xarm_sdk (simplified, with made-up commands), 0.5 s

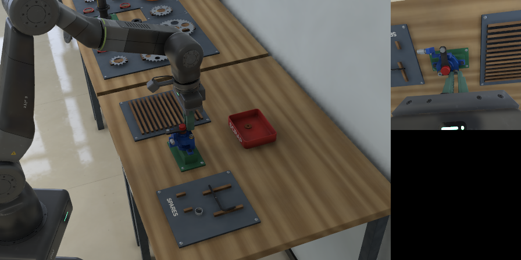R 515 215 81, 0 0 -100, -40 92 0, 9. Base. Camera 662 -853 941, -9 77 -63, 100 8 -5
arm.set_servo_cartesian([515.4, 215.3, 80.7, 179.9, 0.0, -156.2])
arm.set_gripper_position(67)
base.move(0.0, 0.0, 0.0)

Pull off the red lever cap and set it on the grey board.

arm.set_servo_cartesian([515.1, 215.1, 90.1, 179.9, -0.1, -156.2])
arm.set_gripper_position(183)
base.move(0.0, 0.1, 0.0)
